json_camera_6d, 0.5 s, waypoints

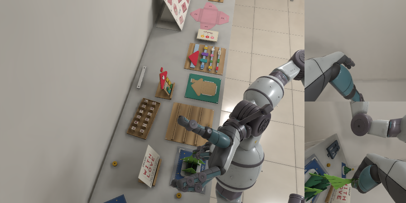R 196 233 1180, -75 32 57, -28 64 -72, 0, tips 22 49 152, 25 65 155, 9 56 78. L 72 117 614, -92 -16 -35, 6 -96 28, 119, tips 21 14 152, 30 -130 154, 6 -130 154. Base. Camera 1314, -2 -55 -83
{"right": {"position": [0.196, 0.233, 1.180], "rotation": [0.594, 0.703, 0.392, -0.280, 0.637, -0.718], "gripper": 0.000, "thumb": [0.022, 0.049, 0.152], "index": [0.025, 0.065, 0.155], "middle": [0.009, 0.056, 0.078]}, "left": {"position": [0.072, 0.117, 0.614], "rotation": [0.377, -0.233, -0.897, 0.064, -0.959, 0.276], "gripper": 0.119, "thumb": [0.021, 0.014, 0.152], "index": [0.030, -0.130, 0.154], "middle": [0.006, -0.130, 0.154]}, "base": [0.000, 0.000, 0.000]}

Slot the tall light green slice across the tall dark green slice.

{"right": {"position": [0.196, 0.240, 1.192], "rotation": [0.591, 0.707, 0.388, -0.288, 0.635, -0.717], "gripper": 0.000, "thumb": [0.024, 0.061, 0.148], "index": [0.027, 0.053, 0.150], "middle": [0.009, 0.056, 0.078]}, "left": {"position": [0.071, 0.117, 0.614], "rotation": [0.377, -0.233, -0.897, 0.064, -0.959, 0.276], "gripper": 0.119, "thumb": [0.021, 0.013, 0.152], "index": [0.030, -0.130, 0.154], "middle": [0.006, -0.130, 0.154]}, "base": [0.000, 0.000, 0.000]}
